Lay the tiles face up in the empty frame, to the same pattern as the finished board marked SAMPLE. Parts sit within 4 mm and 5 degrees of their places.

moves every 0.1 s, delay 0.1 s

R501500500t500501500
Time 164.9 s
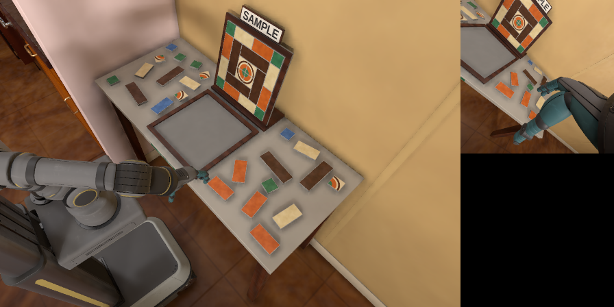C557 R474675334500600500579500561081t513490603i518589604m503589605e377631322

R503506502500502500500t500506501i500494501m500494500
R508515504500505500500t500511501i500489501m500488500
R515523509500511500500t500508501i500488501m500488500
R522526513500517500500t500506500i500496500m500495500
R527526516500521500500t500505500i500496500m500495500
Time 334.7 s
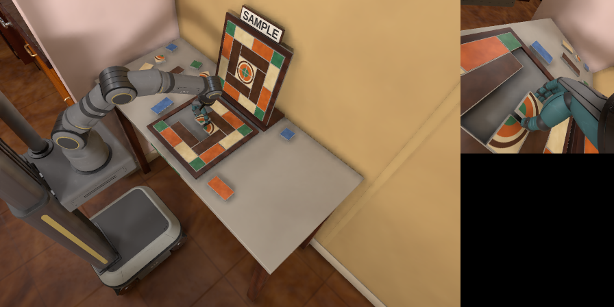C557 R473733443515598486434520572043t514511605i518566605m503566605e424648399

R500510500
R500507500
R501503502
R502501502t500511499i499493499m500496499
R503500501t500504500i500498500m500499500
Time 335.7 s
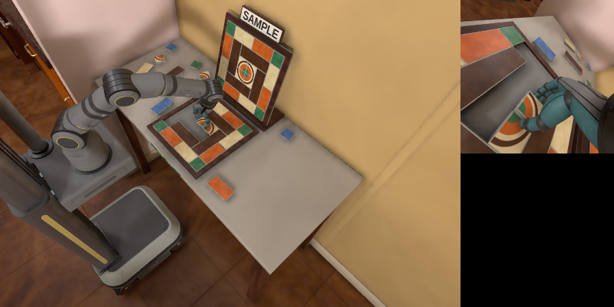C557 R474735443515598486434520572048t514508605i518569606m503569606e425650399

R503500496t500498500i500503500
Ri500503500m500503500
R501500499
Ri500499500
Ri500499500m500499500
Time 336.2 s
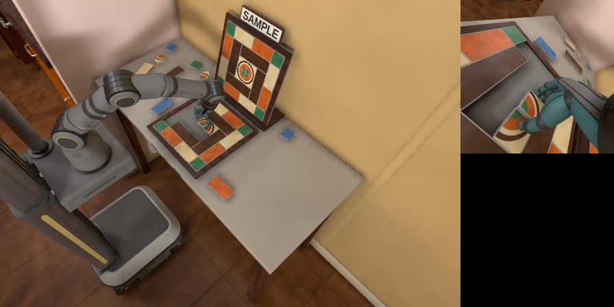C557 R475735442515598486434520572054t514506605i518572606m503573606e426650399

hold
hold
hold
R499499501
R498497502
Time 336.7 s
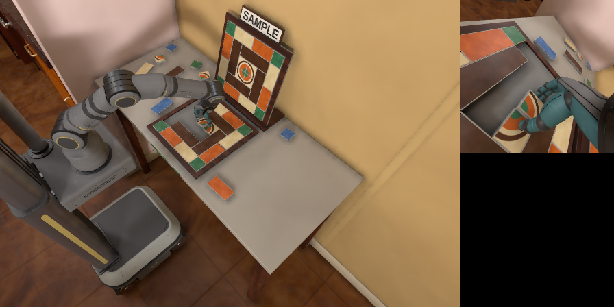C557 R475735442515598486434520572053t514506605i518572606m503572606e426650399

R498493502
R499491502
R499492501t499500500
R500495500
Rt499501500
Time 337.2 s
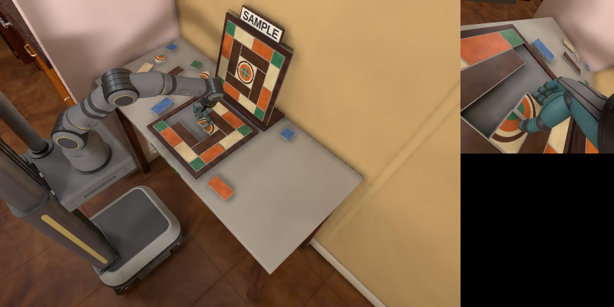C557 R475732442515598486433520572053t513506605i518572606m503572606e425649399

hold
hold
R501503500502501503500
R502506500503502505500
R502508499
R501507500501501503500
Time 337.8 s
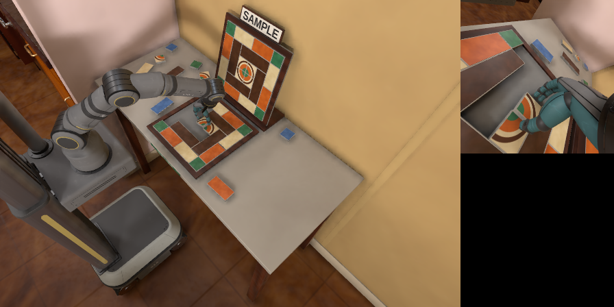C557 R475734442511599488434516573053t513507605i518572606m503572606e426651399

R498505502
R496502504
R495501506
R495500506
hold
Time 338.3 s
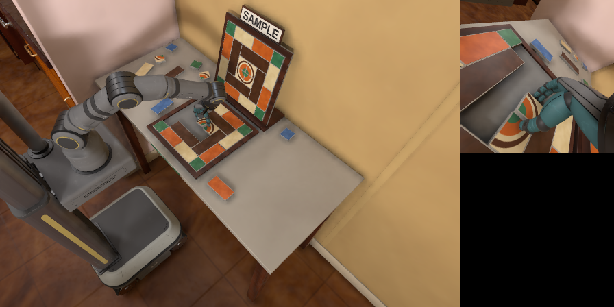C557 R474735444510599488434515574053t513507605i518572606m503572606e427651399

R498499502
hold
hold
hold
R503500497
R505500495
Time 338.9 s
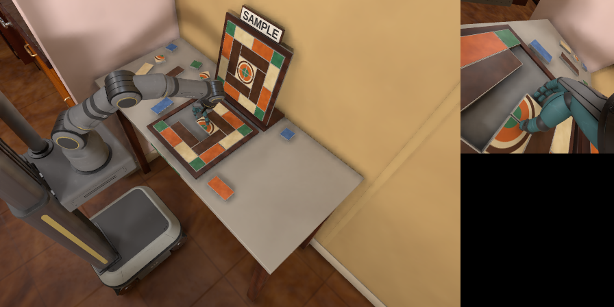C557 R473735444510599488434515573053t513507605i518572606m503572606e426651399

R506500493
R505500494
R504500496
R503500497
hold
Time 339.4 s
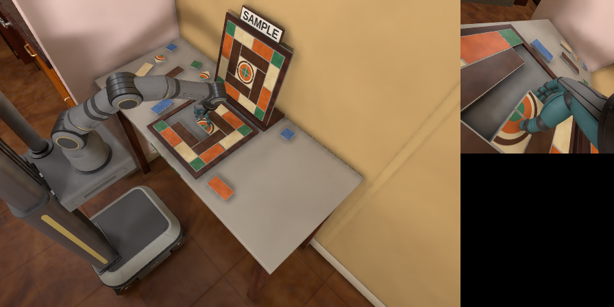C557 R475735442510599488434515573053t513507605i518572606m503572606e427652399

hold
hold
R500499500
R499496502t500497500i500502500m500502500
R497489506
R493483512501501500500i499503500m501503500
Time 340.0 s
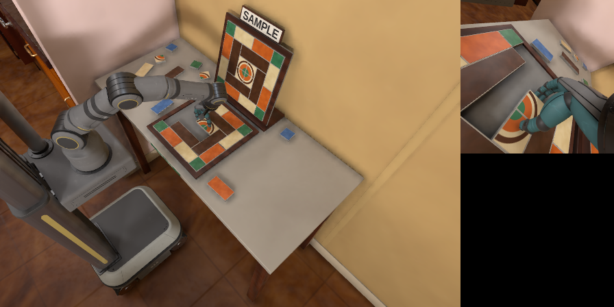C557 R475734442510599488434515574056t513505605i518574606m503574606e427651399

R485482526501502501500i500501500m500501500
R477484539502504501500
R471488551502505501500
R467491556503506501500
R466494559503506501500
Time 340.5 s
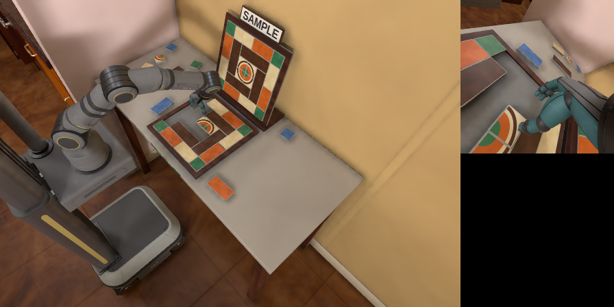C557 R467728456509599490437513577059t513504605i518575606m503575606e422647403

R465495560503506501500
R465496561503507501500
R464498560503507502500
R465498560503507502500
R465499560503506502500
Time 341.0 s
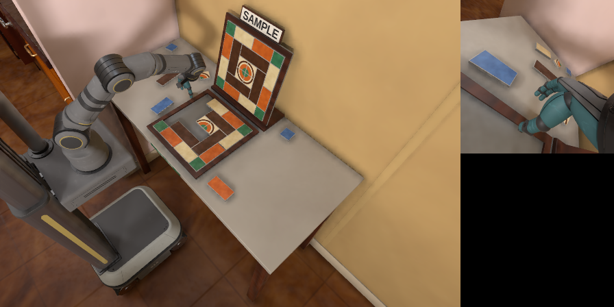C557 R452727481506600493444509583059t513504605i518575606m503575606e419646412

R465500561503506501500
R465501560503506501500
R465501560503507501500
R465501560503507502500
R465502560503507502500
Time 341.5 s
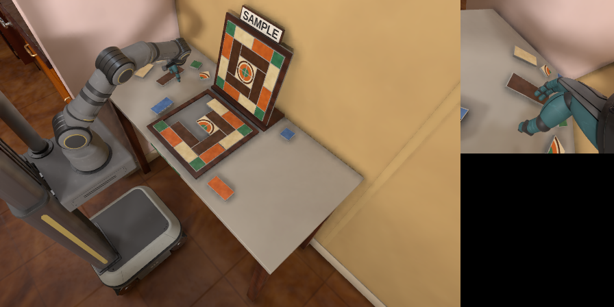C557 R436727508503600496453505588059t513504605i518575606m503575606e416650424

R465503560503506502500
R465504560503506501500
R465505559503506501500
R468506555503506501500
R472508549503505501500
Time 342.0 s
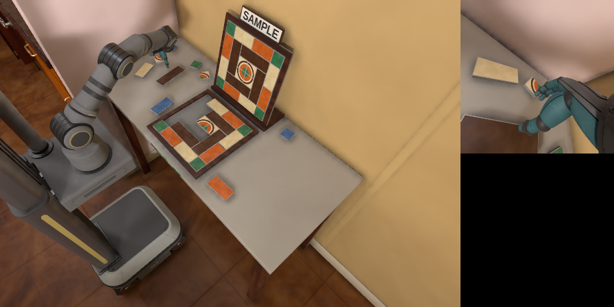C557 R422729533500600499461501592059t513504605i518575606m503575606e409659440

R478509538502504501500
R485510527
R492507515
R496504507
hold
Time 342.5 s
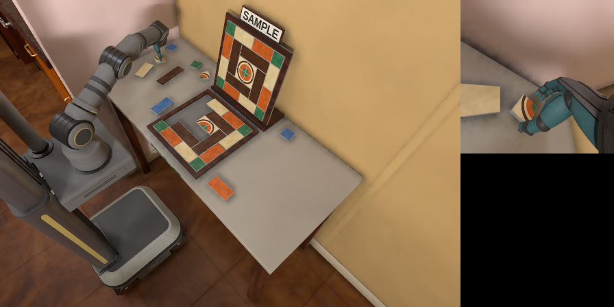C557 R415732544499600500464500593059t513504605i518575606m503575606e405668448

hold
hold
R501505500
R500510501
R500514501500500499500
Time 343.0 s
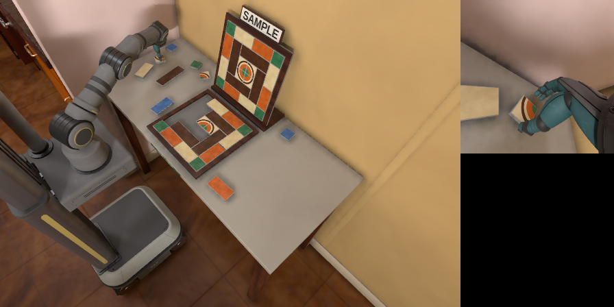C557 R415734544499600500464500593059t513504605i518575606m503575606e405669448

R500513500
R501511499
R501509499t500501500i500498500m500497500
R501506499t500507500i500493500m500492500
Rt500511500i500489500m500488500
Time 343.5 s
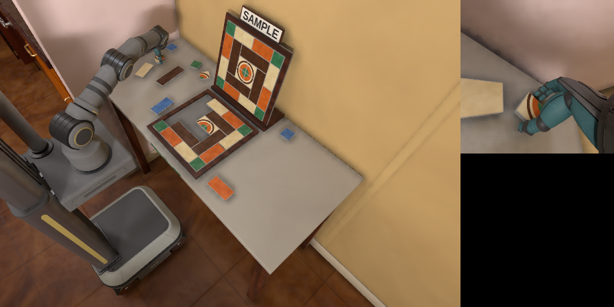C557 R415739545500600500464500593055t513505605i518573606m503572606e405671449

Rt500511500i500489500m500489500
Rt500509500i500495500m500494500
Rt500502499i500500499m500499499
Rt500506499i500497499m500498499
Rt500511498i499494499m500496498
Rt500511499
R501494499t500512499i500492500m500494499
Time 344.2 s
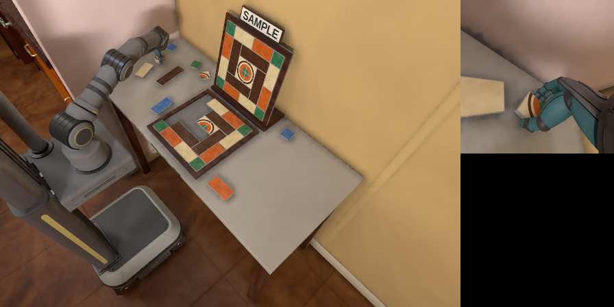C557 R415739544500600500464500593044t513510604i517566605m503566605e405671449

R501484497i500492499
R507479486500499501500
R515480469500498501500i500493499
R523486453499496502500
R529490442498495502500
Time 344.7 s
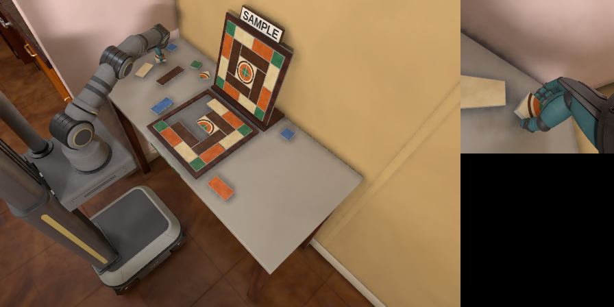C557 R419733537500600500463500593043t513510605i518565605m503566605e409662442

R531493437498494502500
R531494435498494502500
R531496434498494502500
R531496434498494503500
R532497434498494503500
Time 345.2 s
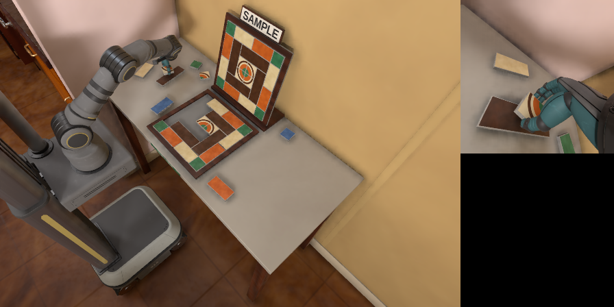C557 R431731511497600498455501589043t513510605i518565605m503566605e417652425

R532497435498493503500
R532497435498493503500e507490468
R532497435498494502500
R532497434498494502500
R532497434498494502500
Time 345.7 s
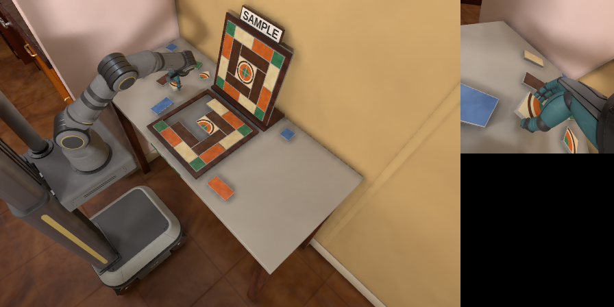C557 R445730484495600496448501585043t513510605i518565605m503566605e421647411

R532498434498494503500
R532498435498494503500
R533499435498494503500
R532499435498494503500
R532499435498494503500
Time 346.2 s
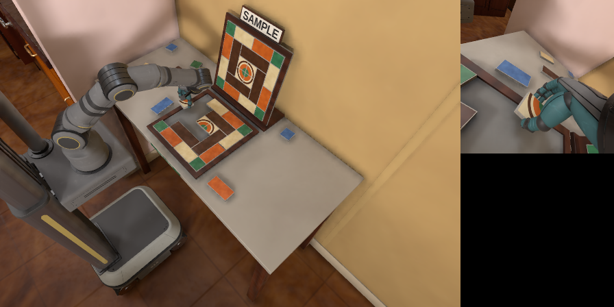C557 R459729455491599493440500580043t513510605i518565605m503566605e424648400

R532500435498494503500
R530500438498494502500
R528501442498494502500
R523502451499495502500
R518503462
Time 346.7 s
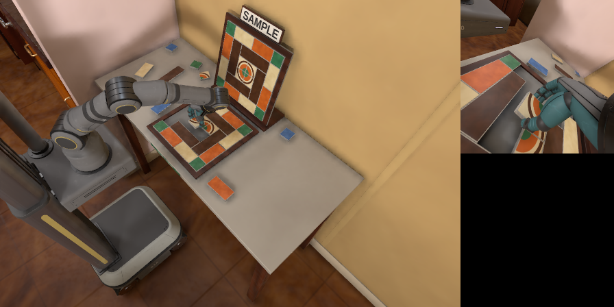C557 R470729433489599490434500575043t513510605i518565605m503566605e428653393

R512503474
R507501486
hold
hold
hold
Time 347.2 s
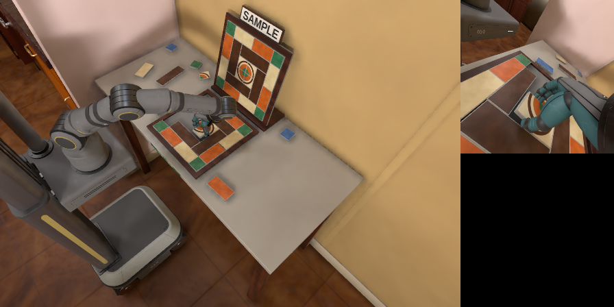C557 R473730426488599490433500575043t513510605i518565605m503566605e430655391

hold
R500503501499500500500
R499506501499500501500
R499507501
R500507500
R500506500
R500505500
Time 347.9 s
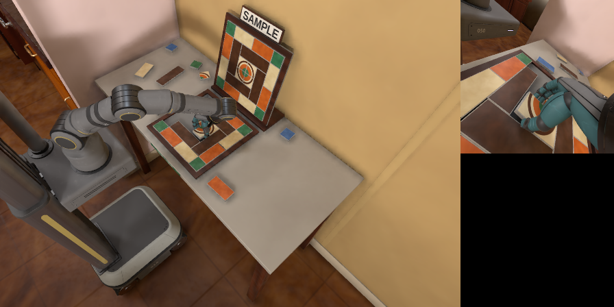C557 R473733426487599489433500575043t513510605i518565605m503566605e430657392

R501503501
R502501502500500499500
R501501502499500493500
R498502502497499485500
R495504501497499480500
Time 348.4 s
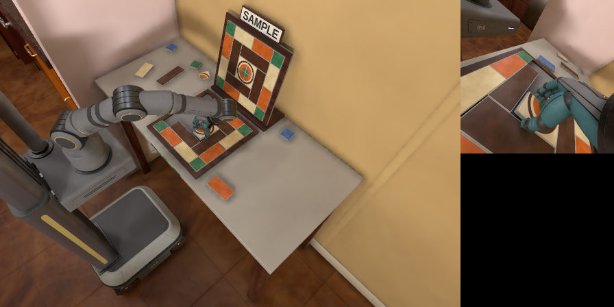C557 R473734427491599489433503574043t513510605i518565605m503566605e429654392

R494504500497498479500t501509499i499495499m500496499
R497503499498499485500t500503500i500498500m500499500
Rt500499500i500501500m500501500
R502499498499500497500t500499500i500501500m500502500
R503499496t500498500i500502500m500502500
